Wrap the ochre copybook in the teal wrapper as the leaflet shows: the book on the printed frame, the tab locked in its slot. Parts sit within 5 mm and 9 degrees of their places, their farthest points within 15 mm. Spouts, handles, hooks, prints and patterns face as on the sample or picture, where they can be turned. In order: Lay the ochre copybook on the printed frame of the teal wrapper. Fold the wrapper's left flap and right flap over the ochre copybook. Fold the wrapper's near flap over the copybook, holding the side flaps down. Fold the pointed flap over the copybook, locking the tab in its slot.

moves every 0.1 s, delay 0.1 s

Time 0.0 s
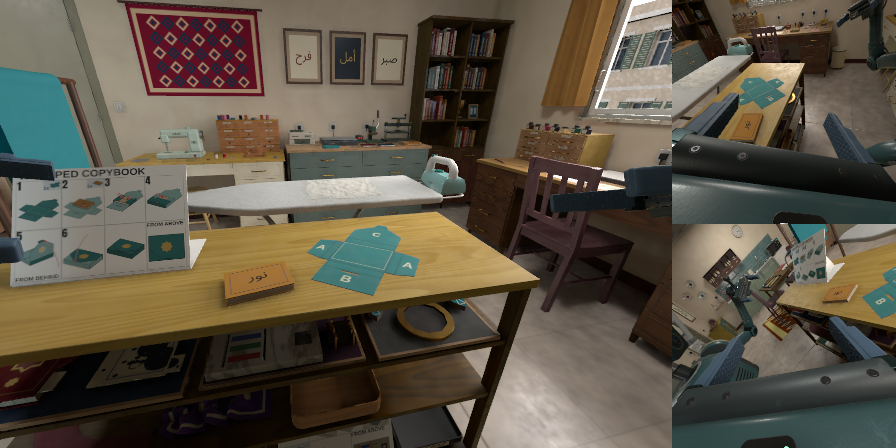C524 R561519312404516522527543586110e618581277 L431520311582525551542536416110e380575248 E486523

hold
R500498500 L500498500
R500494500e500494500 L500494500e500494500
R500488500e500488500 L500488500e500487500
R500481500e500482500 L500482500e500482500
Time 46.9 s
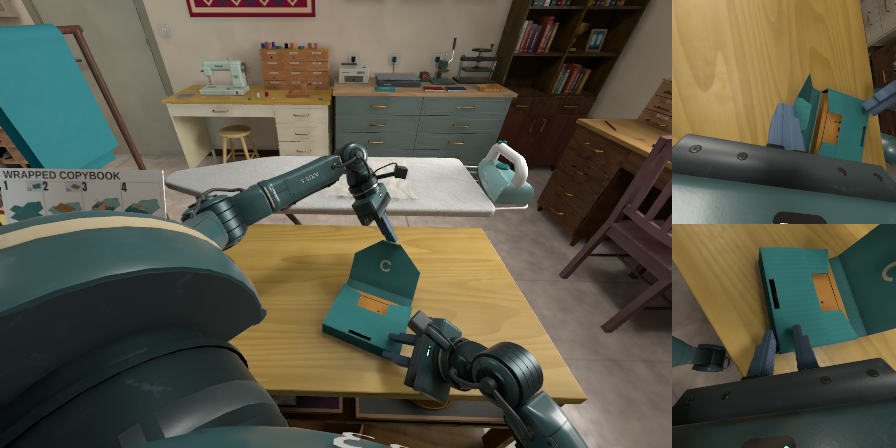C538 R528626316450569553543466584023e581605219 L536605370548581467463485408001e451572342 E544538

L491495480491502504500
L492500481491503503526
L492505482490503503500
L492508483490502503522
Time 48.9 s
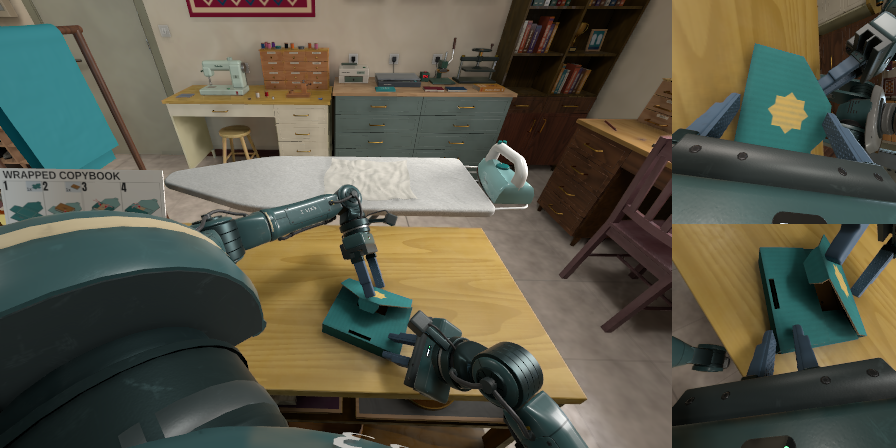C538 R528626316450569553543466584023e581605219 L525622345531564429468437429105e450580338 E544538

L497496494508500496500
L496496492511500495500
L495498491513500494500
L495500490515501493500
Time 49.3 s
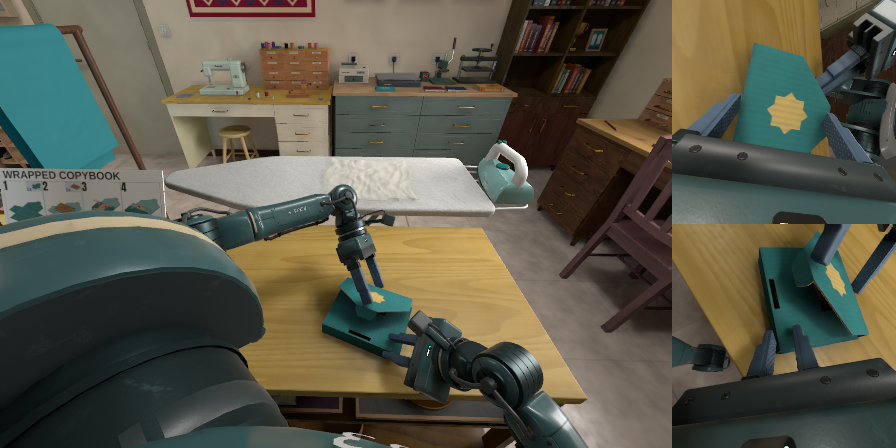C538 R528626316450569553543466584023e581605219 L523620342535570438465449422105e442578336 E544538

L495502491515501493500
L496502492514500493500
L498502495508500496500
hold
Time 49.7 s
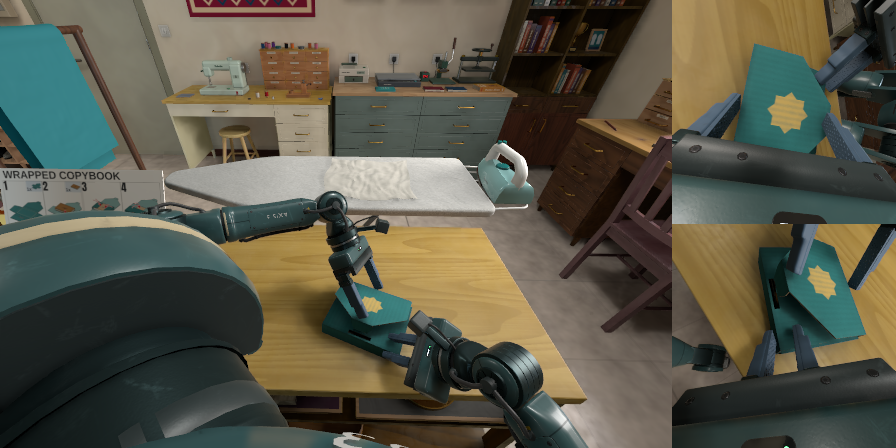C538 R528626316450569553543466584023e581605219 L521621338542578454460470413105e431573334 E544538

hold
L500502499502500499500
L499504499504500498500
L499506499506500497500
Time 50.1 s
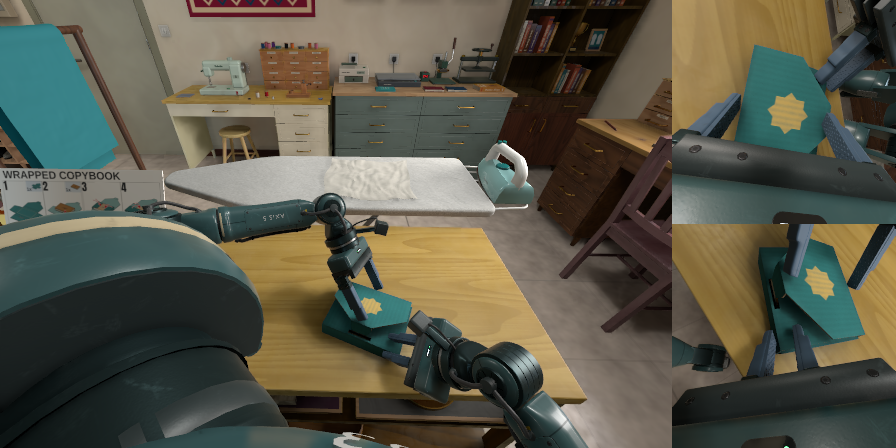C538 R528626316450569553543466584023e581605219 L521621338543579456460473413105e429572333 E544538

L499506499506500497500
L499505498506500497500
L499504497506500498500
L498504496506500498500
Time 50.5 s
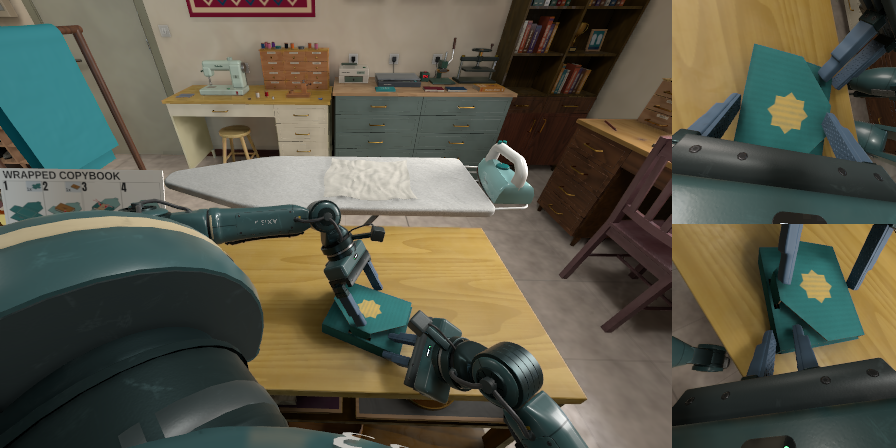C538 R528626316450569553543466584023e581605219 L521623337547580463459483410105e425570332 E544538

L498504496505501498500
L499504498505501498500
L500504499504500498500
L500505499503500498500
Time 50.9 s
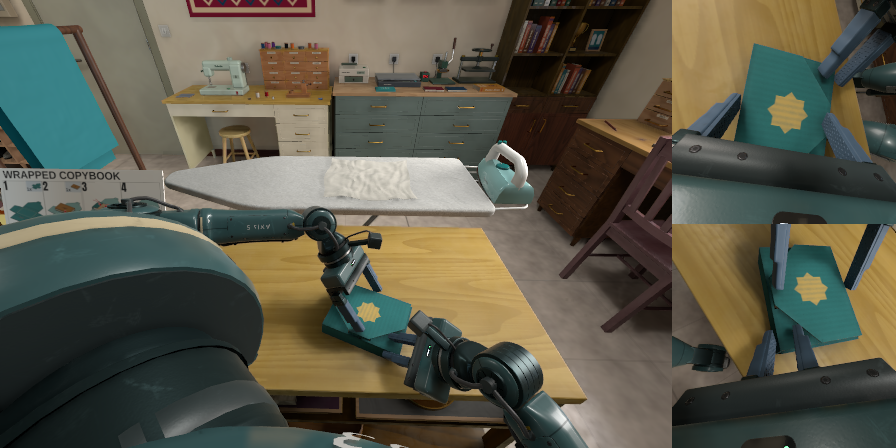C538 R528626316450569553543466584023e581605219 L520624336549582470458492410105e422568331 E544538

L500506499
L500506499
L500506499
hold
hold
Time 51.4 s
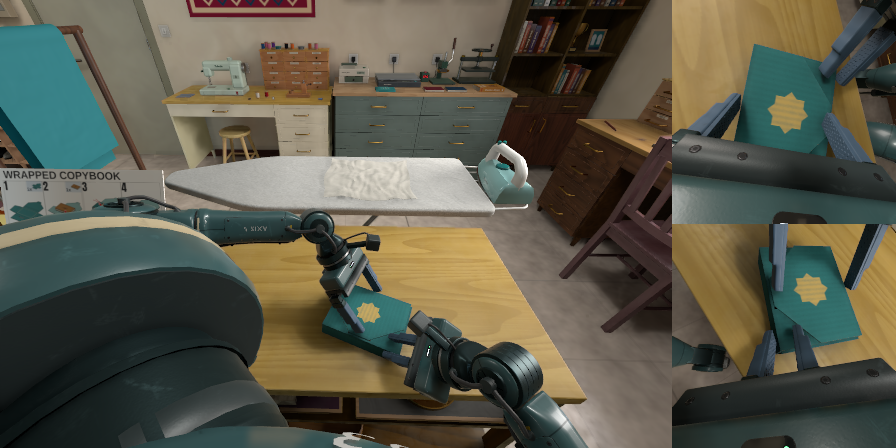C538 R528626316450569553543466584023e581605219 L520625336551581472458494409105e422567331 E544538

R501506499498501499500 L500502501
R501500498500500500500 L501496503500500500500
R503490495 L501484504
R506480492499501500540 L499472505501500500505
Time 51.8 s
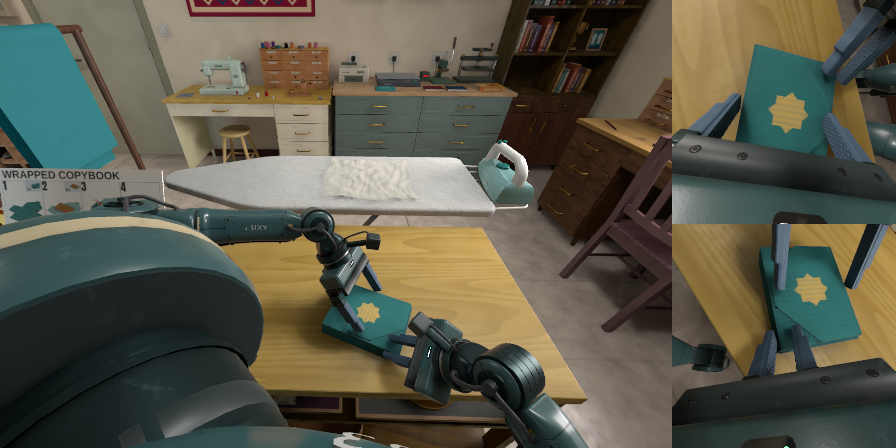C538 R528625315450568553543466584021e581605218 L520623337550581471458494409104e421567331 E544538

R512475491495506501540 L488468508
R519478490490511503540 L475470512502500499500
R523481491488514503540 L464473516502500499500
R525482491487515503540 L459474517502501499500
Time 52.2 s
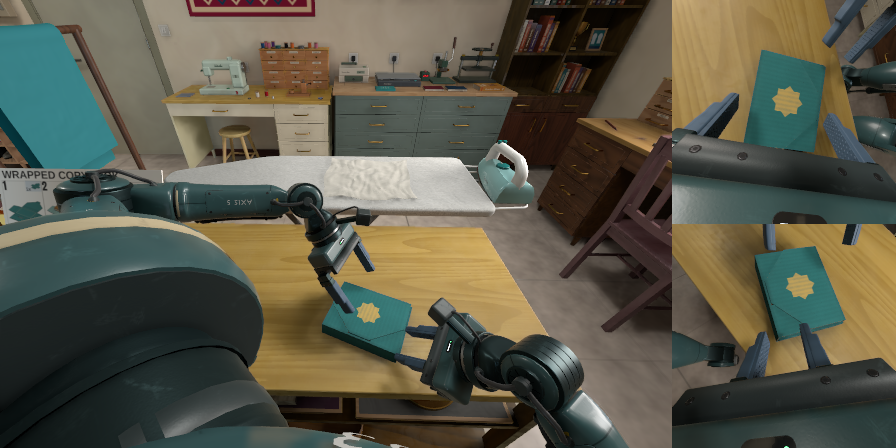C538 R534616311454572552552475582044e585603218 L513611340551582473458496409109e417556331 E544538

R525481491488515503540 L457474518502501499500
R525481491488515504540e506493505 L459476518503500499500
R524482491487514504540e505493506 L473484512
R522483492488513503534 L490494505
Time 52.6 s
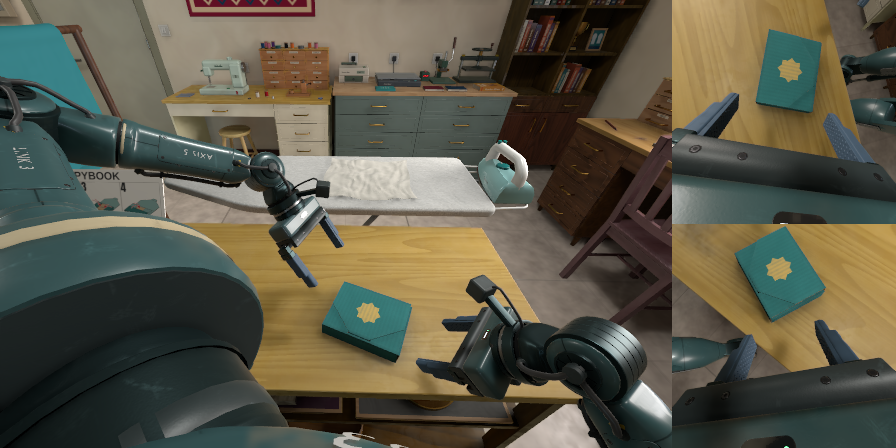C538 R544608307460579547570492571080e589600219 L496600348552582476458500409109e411525326 E544538

R514489495493509501500 L499500501
hold
R501500500499500500500
hold
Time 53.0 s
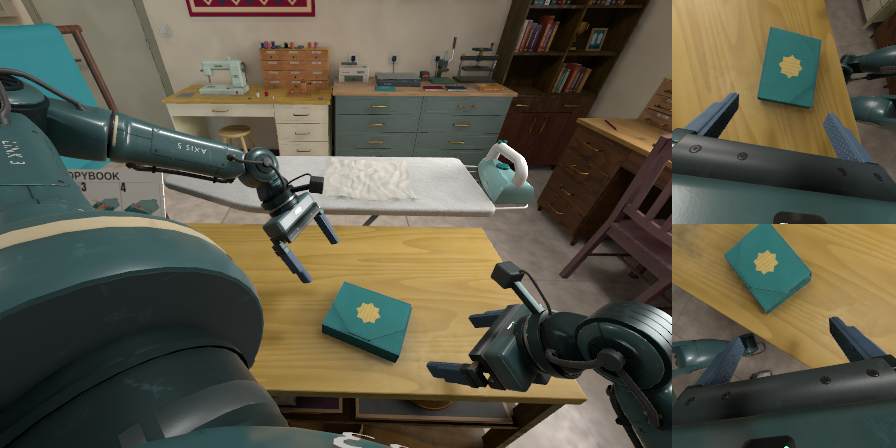C538 R549604305463582544577500564110e590598221 L495600348552582476458500409109e410522324 E544538

hold
R499501500
hold
R499501500 L500500499
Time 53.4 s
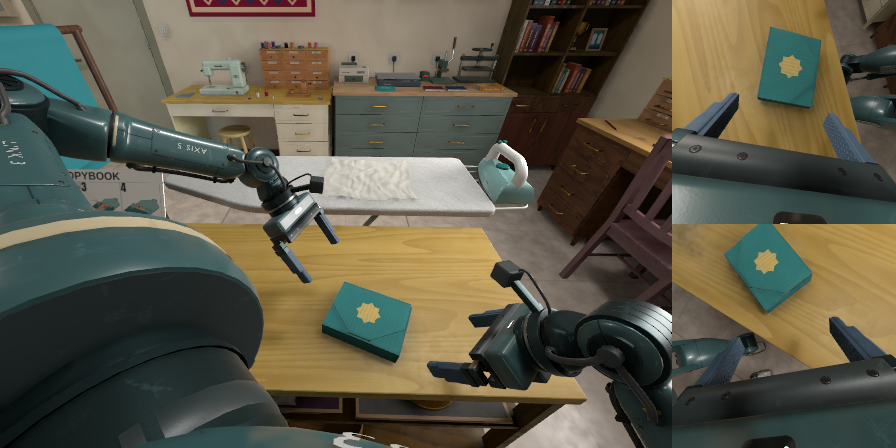C538 R549604305463582543576500565110e590598221 L495600348552582476458500409109e410523324 E544538

R499501500 L500500498
hold
hold
hold
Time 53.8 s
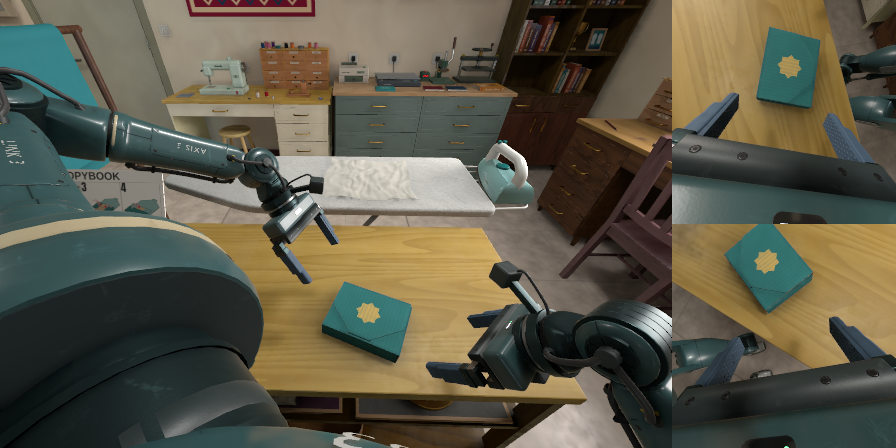C538 R549604305463582543576500565110e590598221 L495600348552582476458500409109e410522324 E544538

hold
hold
hold
hold
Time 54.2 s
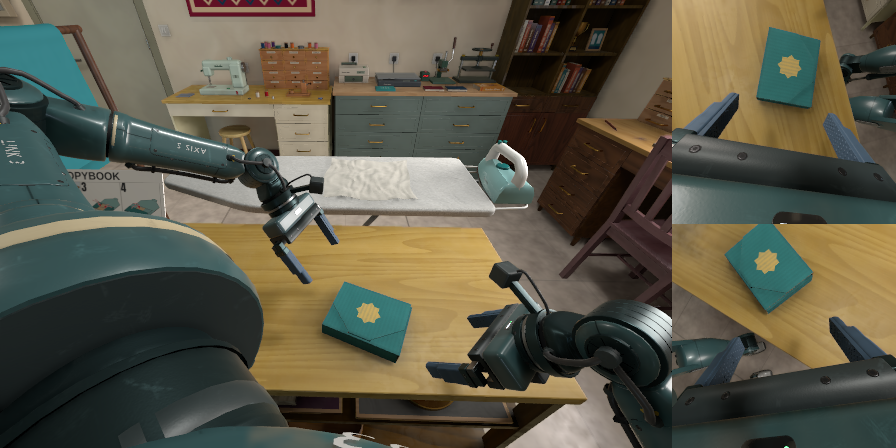C538 R549604305463582543576500565110e590598221 L495600348552582476458500409109e410522324 E544538

hold
hold
hold
hold
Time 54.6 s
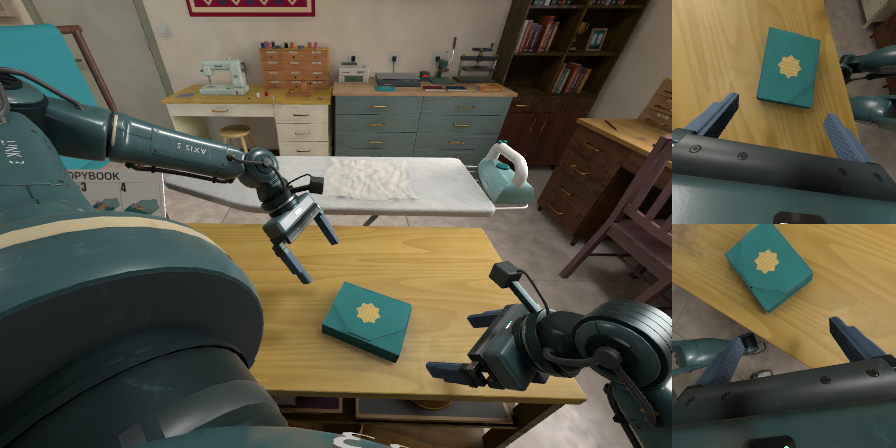C538 R549604305463582543576500565110e590598221 L495600348552582476458500409109e410522324 E544538

done
